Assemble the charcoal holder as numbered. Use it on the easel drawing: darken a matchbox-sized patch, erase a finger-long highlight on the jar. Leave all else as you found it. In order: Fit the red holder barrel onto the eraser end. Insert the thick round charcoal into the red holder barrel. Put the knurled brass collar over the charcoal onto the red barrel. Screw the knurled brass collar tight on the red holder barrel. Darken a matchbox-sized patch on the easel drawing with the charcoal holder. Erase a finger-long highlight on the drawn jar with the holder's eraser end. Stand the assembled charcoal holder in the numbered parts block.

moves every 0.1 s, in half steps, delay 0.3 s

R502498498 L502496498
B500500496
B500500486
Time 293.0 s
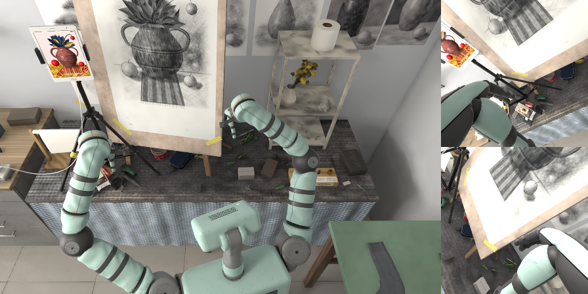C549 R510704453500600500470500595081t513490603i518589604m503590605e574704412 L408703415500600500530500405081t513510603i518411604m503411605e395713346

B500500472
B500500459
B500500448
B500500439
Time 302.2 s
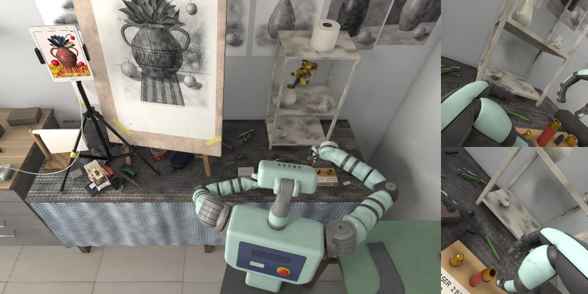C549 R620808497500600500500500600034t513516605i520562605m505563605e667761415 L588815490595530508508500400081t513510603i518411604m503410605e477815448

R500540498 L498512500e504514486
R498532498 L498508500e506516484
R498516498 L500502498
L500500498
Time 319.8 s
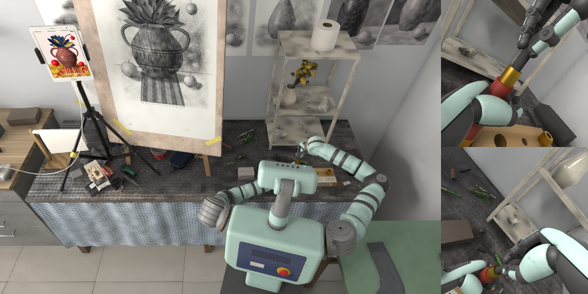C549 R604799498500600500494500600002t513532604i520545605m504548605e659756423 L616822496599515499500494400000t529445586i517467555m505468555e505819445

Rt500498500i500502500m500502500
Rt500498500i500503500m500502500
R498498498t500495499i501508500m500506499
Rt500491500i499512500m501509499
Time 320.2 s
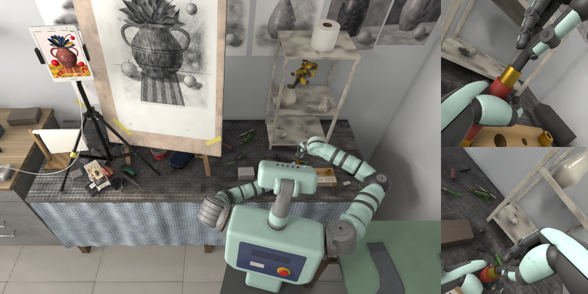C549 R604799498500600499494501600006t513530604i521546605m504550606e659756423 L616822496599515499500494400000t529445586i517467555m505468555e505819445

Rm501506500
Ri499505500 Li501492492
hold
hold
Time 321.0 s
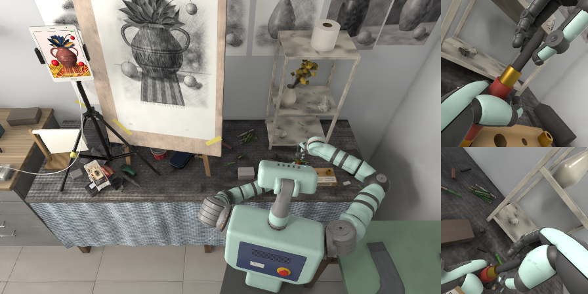C549 R604799498500600499494501600026t513520604i520558605m505559605e659756423 L616822496599515499500494400000t529445586i517467555m504468555e505819445

R504450494494500502500
R508466482
R511484474
R506494480
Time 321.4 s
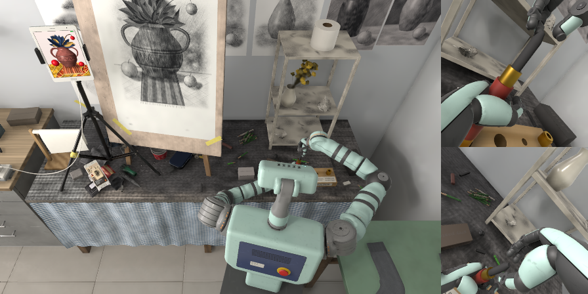C549 R605790498497600495494504600026t513520604i520558605m505559605e659751423 L616822496599515499500494400000t529445586i517467555m504468555e505819445

hold
Li501492493
hold
hold
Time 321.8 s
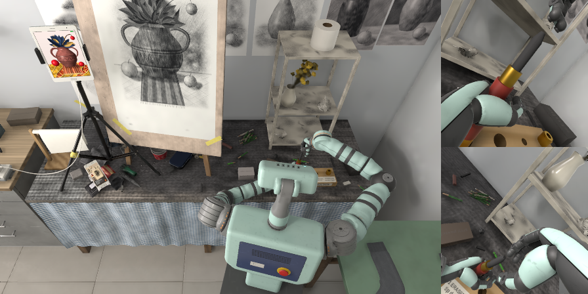C549 R606789494497600495495505600026t513520604i520558605m505559605e661750420 L616822496599515499500494400000t529445586i517467555m504468555e505819445

R498508498498500502500
R500516498
R500518500 Lm501492495
R498514500
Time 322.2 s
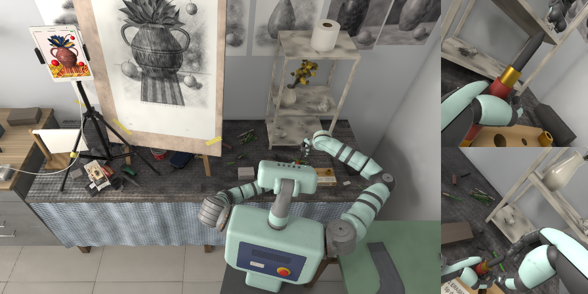C549 R606790494497600495495505600026t513520604i520558605m505559605e661750420 L616822496599515499500494400000t529445586i517467555m504468555e505819445

R496514498
R496520498i500502501
R498524500498500500500
R500526500i501506502
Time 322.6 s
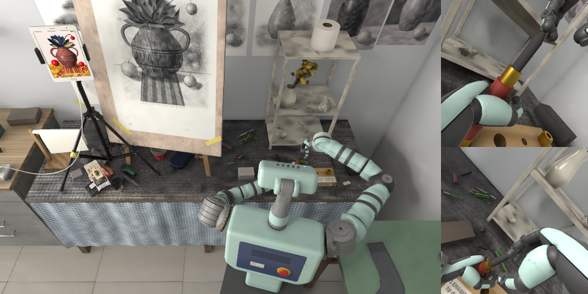C549 R606792494496600495495505600024t513520604i520556604m505559605e662752420 L616822495599515499500494400000t529445586i517467555m505467555e505819445

R500526498i501509503
Ri501511504
Ri501512504 Lm501492494
Ri502513504
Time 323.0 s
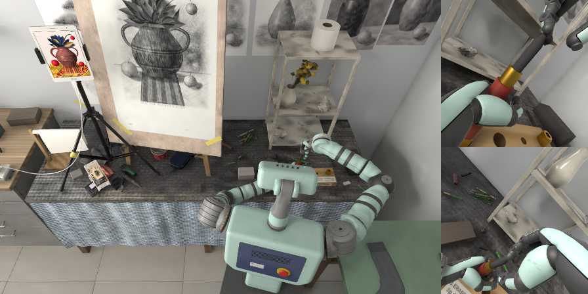C549 R606794494496600495495504600023t513520604i519552603m505559605e662753420 L616822495599514499500494400000t529445586i517467555m505467555e506819445

Ri502514504 Lm500492494
Ri502515503
Li502492493
Rt500499500i501515503
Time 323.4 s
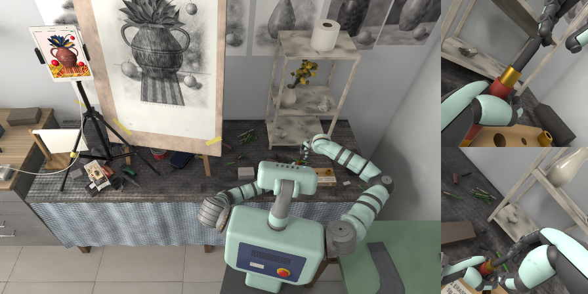C549 R606794494495600496495504600023t513520604i520554604m505559605e662753420 L616822495599515499500494400000t529445586i517467555m505467555e506819445

R500508500t500494500i501522501m500506500
R502492500t500492500i501525500m500508500
R524482503i501524499
R552474503i500502499
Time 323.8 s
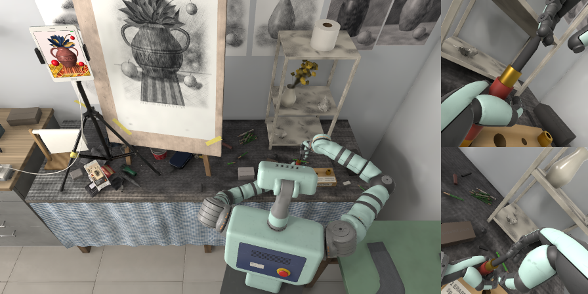C549 R606793494496600496494504600028t513519604i520559606m505560605e662753420 L616822496599515499500494400000t529445586i517466555m505467555e505818445

R578482502i499490500
R594494502500498500500i499488500
R596514504500492500500i500492500
R590532504502484498500i500496500 Li501492492
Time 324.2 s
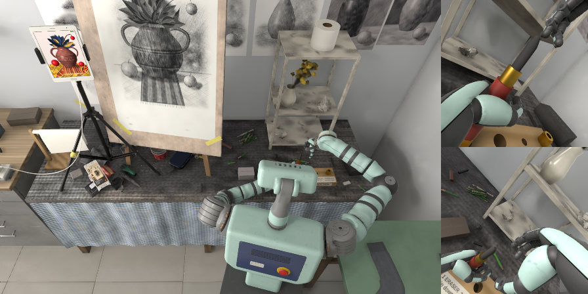C549 R614790495496600494494506600047t513513604i521577605m505566605e664752418 L616822496599515499500494400000t529445586i517467555m505467555e505819445

R574550504504476498500
R556564503504468498500
R540570501504464498500 Lm501492494
R530572499504464498500
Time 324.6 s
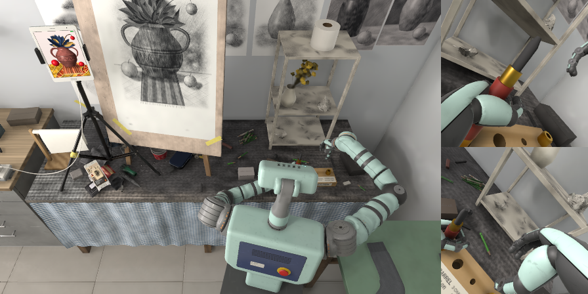C549 R636797497497600495483504598042t513512604i520567606m505566605e671758408 L616822496599515499500494400000t529445586i517467555m505467555e505819445

R524572501504466498500
R524570501504466498500 Li501492493
R520558498504470498500 Lm500492494
R514542498504478498500
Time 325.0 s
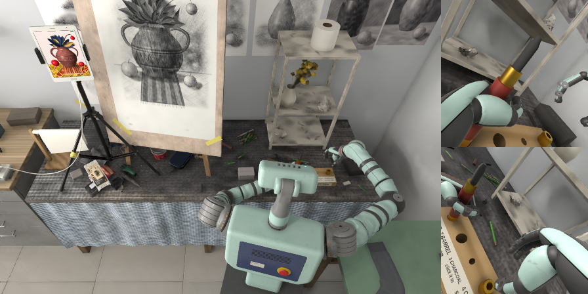C549 R645813497499600497458502591042t513512604i520567606m505566605e672769407 L616822496599515499500494400000t529445586i517467555m505467555e505819445

R506522498502488498500
R500506498
hold
hold
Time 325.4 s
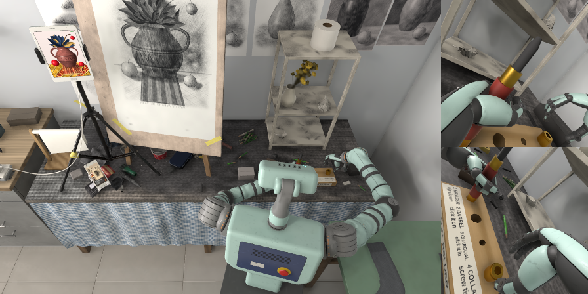C549 R648824497499600499443500582042t513512604i520567606m505566605e670776407 L616822496599515499500494400000t529445586i517467555m504467555e505819445

R496514498
R496532498502498498500
R496536498 Li502492493
R494532498
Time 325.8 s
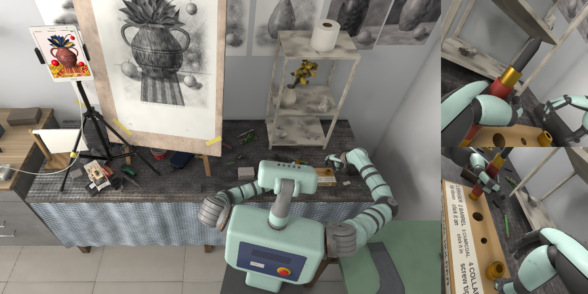C549 R648825497500600499443501582042t513512604i520567606m505566605e670777407 L616822496599515499500494400000t529445586i517467555m504467555e505819445

R494518498
hold
hold
hold
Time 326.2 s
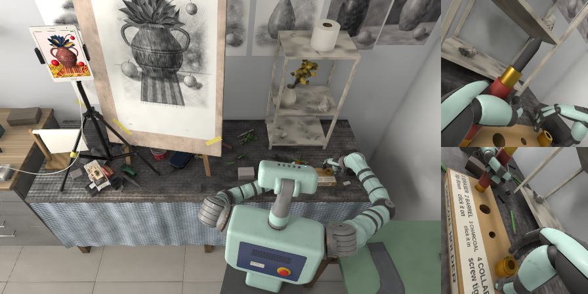C549 R648832497500600500442500582042t513512604i520567606m505566605e669781407 L616822496599515499500494400000t529445586i517467555m504467554e505819445

Rt500505500i500495500m500495500
hold
Ri500494500m500495500
Rt500504500i500494500m500495500
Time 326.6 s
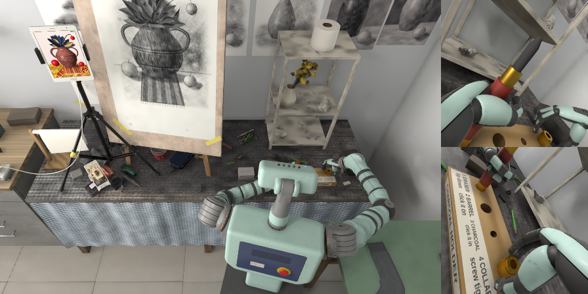C549 R648832497500600500442500582040t513513604i520565606m505565605e669781407 L616822496599515499500494400000t529445586i517467555m504467554e505819445

Rt500504500i500494500m500495500
Rt500504500i500494500m500495500
Rt500504500i500494500m500495500
Rt500504500i500494500m500495500 Lm501492495
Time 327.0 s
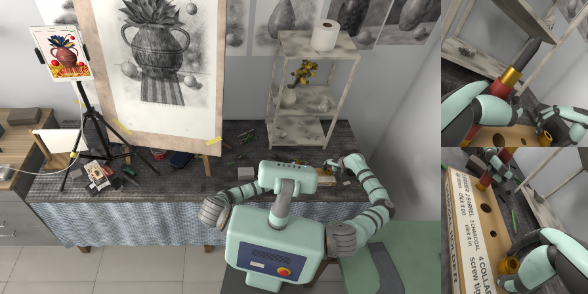C549 R648832497500600500442500582027t513518604i520558606m505559605e669781407 L616822496599515499500494400000t529445586i517467555m504467554e505819445

Rt500499500i500499500
Rt501510498i499495498m500496498
Rt502520494i498491496m500493496
Rt502527491i498488496m500490495 Li501492493
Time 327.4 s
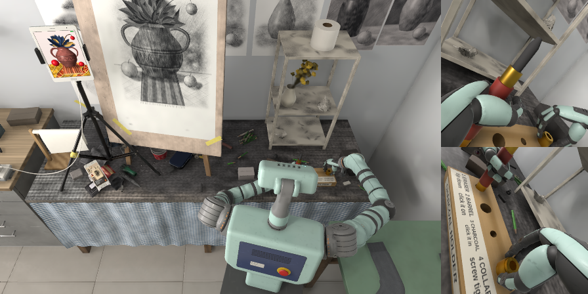C549 R648832497500600500442500582022t513519605i521554606m505554606e669781407 L616822496599515499500494400000t529445586i517467555m505467555e505819445

R498486498t502525491 L498490498
R498468498i498488496m500488495e504480504 L498478498
R492444498500496500500 L500466500
R482420500500488500500m499488495 L500460498
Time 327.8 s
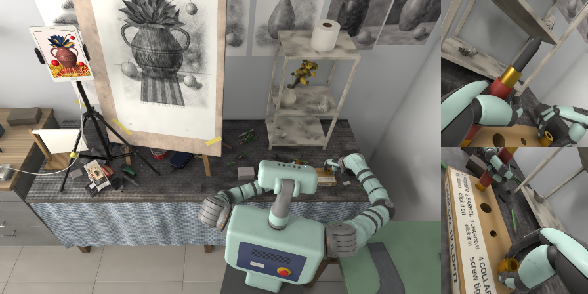C549 R648832497500600500442500582019t513522604i520552605m505554605e669780407 L616822496599515499500494400000t529445586i517467555m505467555e505819445

R474406499500480500500 L502460498
R464402497500472500500 L510462498502502496500
R460402497500468500500 L516470498502502494500
R460402499500468502500 L520482496504502492500
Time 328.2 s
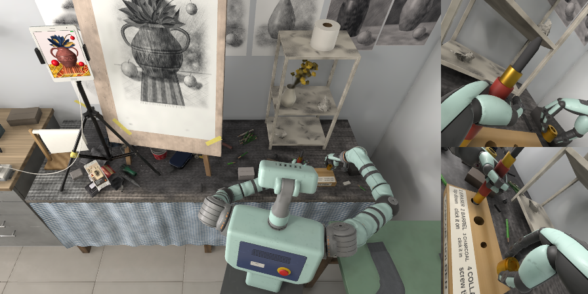C549 R645816497500600500436500576018t513522604i520552605m505554605e670772408 L617814496599515499500494400000t529445586i517467555m505467555e505816448

R458402499500468502500 L516490496
R458404499500468500500 L506496498m500492494
R456414499500468500500 L498496498500500498500i502492493
R454432497500466500500 L496496498
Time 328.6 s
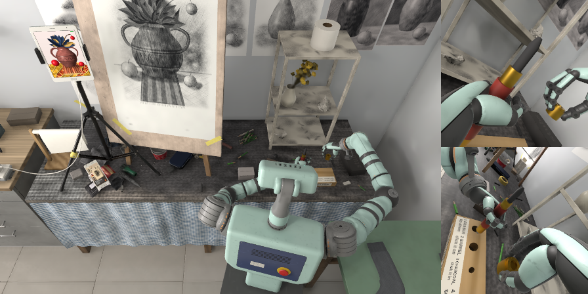C549 R637796497500600501419499559018t513523604i520552605m505554605e667764414 L621811495599510498499496400000t529445586i517467555m505467555e509816447

R452452497500464500500
R452468499500464500500
R452480499500464500500
R450490497500466500500 Lm501492494
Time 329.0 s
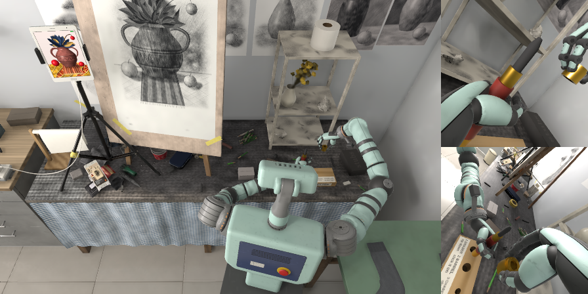C549 R629782497500600501408500539018t513523604i520552605m505554605e662758420 L621810495600509498498496400000t529445586i517467555m504467555e510816447

R450494497500466500500
R450496497500464500500
R452498497500466500500
R460498499500472500500
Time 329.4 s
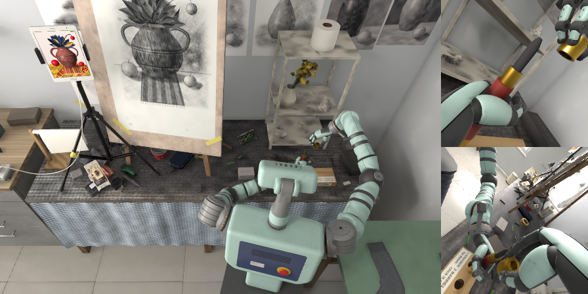C549 R618779497499600501401499513018t513523604i520552605m505554605e654755427 L622811495600509498499496400000t529445586i517467555m505467554e510816447

R472496497500482500500
R486498496500492498500
Li501492493
hold
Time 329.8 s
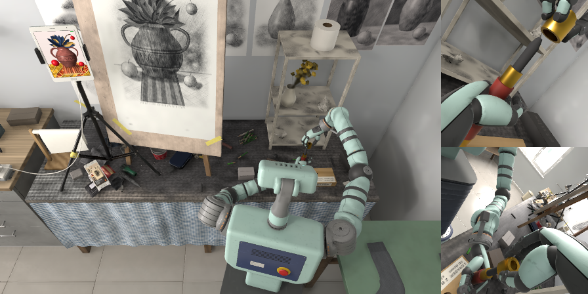C549 R609779497499600500401499488018t513523604i520552605m505554605e643754434 L621811496600509498499496400000t529445586i517467555m505467554e510816447

hold
R498496498
R498498498
R496510498496498500500e480516512
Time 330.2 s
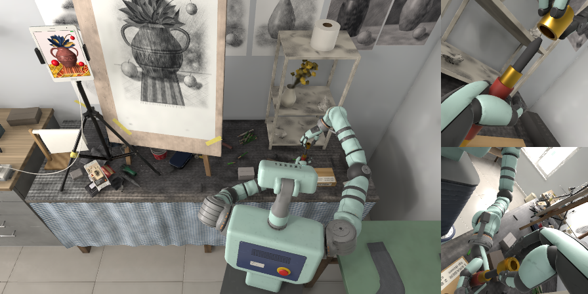C549 R609779497500600500401500487018t513523604i520552605m505554605e643754434 L621811495600509498499496400000t529445586i517467555m505467554e510816447

R494524500494494502500e470524515
R496532498496490500500e474522513 Lm500492495
R498534496498488500500
R498532496500486500500
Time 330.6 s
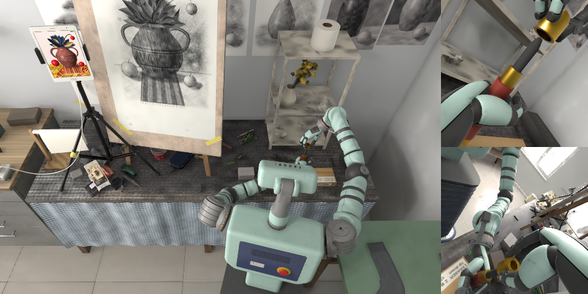C549 R608781498499600498401499485018t513523604i520552605m505554605e640757436 L621811495600509498499496400000t529445586i517467555m505467554e510816447

R498530494500484500500
R498524494500480500500 Li502492493
R498518496502476500500 Lm501492494
R496514496502476500500
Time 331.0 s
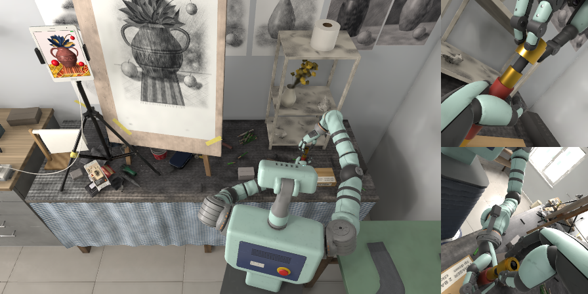C549 R608788498499600497403498476018t513523604i520552605m505554605e638760437 L621811495600509498499496400000t529445586i517467555m504467555e510816447

R498514496500480500500
R500518494
R498520494500496498500t500523492
R500512494
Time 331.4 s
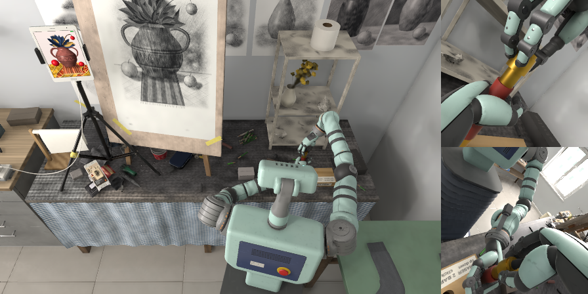C549 R608793498499600497409498459018t514523604i520552605m505554605e631759440 L621811496600509498499496400000t529445586i517467555m504467555e510816446

R498500494
hold
hold
hold
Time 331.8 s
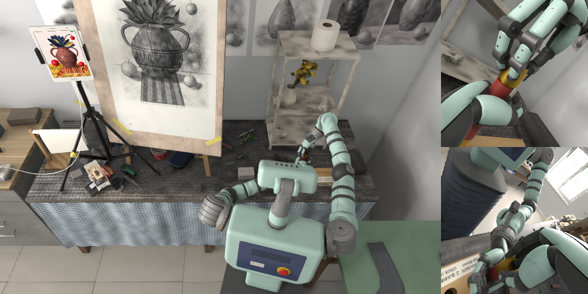C549 R608796497500600497410498457018t514523604i520552605m505554605e630761440 L621811496600509498498496400000t529445586i517467555m505467555e510816447

R498498496500530500500
R498498496500562498500 Li501492493
R500498496500584498500
R500498496500598498500
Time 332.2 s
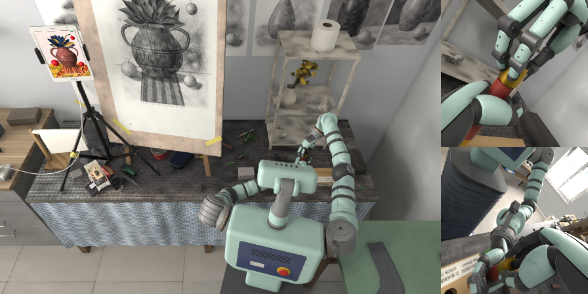C549 R608796497500600497406499466018t513522604i520552605m505554605e634763438 L621811496600509498498496400000t529445586i517467555m505467555e509816447

R498498498502604498500
R496496500502606498500
R496498500502606498500
R498498500502604498500
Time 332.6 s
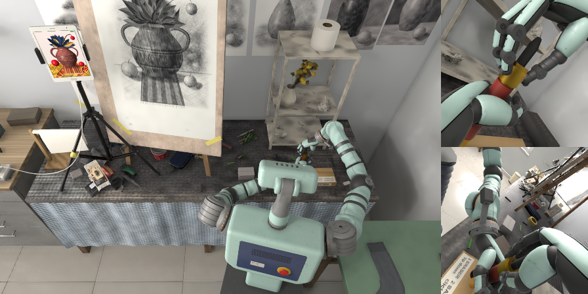C549 R608796497500600497406501534018t512522604i520552605m505554605e653770427 L622811495600509498498496400000t529445586i517467555m505467555e510816447

R498498498500604498500
R498498498500604498500
R498498500500604498500
R498498500500606498500
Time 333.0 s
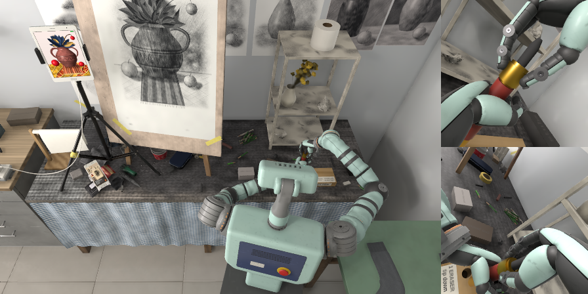C549 R608796497500600497458502591018t512522604i520552605m505554605e662765420 L622811495600509498498496400000t529445586i517467555m505467554e510816447

R498498500500606496500
R498498498500606496500
R498498498500606496500 Lm501491495
R498498498500606496500
